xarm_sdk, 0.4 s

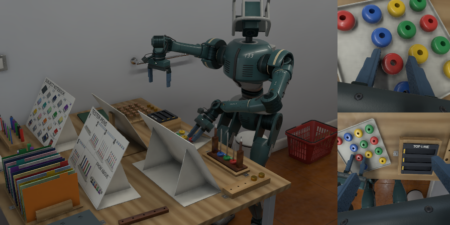R 544 -202 306, -1 0 -100, 0 -100 0, 110. L 486 -32 26, 63 -32 -71, -45 -89 0, 40. Base. Camera 2068 1184 994, -70 -61 -38, -65 76 -1
right.set_servo_cartesian([544.0, -201.6, 306.0, -179.9, 0.3, 0.0])
right.set_gripper_position(850)
left.set_servo_cartesian([485.7, -32.1, 26.2, 179.6, -45.1, -26.5])
left.set_gripper_position(308)
base.move(0.0, 0.0, 0.0)

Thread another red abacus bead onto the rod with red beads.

left.set_servo_cartesian([486.0, -31.9, 22.0, 179.5, -45.1, -26.7])
